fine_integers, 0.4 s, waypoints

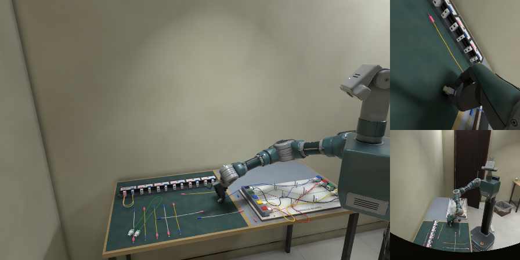R 629 -70 17, -11 -18 -98, 86 -50 -1, 2, tips 15 34 124, 17 58 125, 7 44 65, -10 41 58, -21 40 53. Base. Camera 89 929 745, 55 -78 -29, -82 -57 -2
62868,-7021,1739,26247,15118,-2815,224,1497,3391,12382,1663,5810,12541,669,4421,6530,-953,4117,5778,-2120,3970,5311,0,0,0

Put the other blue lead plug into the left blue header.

63014,-7129,3762,26334,15094,-2700,0,1718,5218,11723,1920,3972,11816,672,4524,6306,-1051,4238,5613,-2111,4037,5198,2,6,1
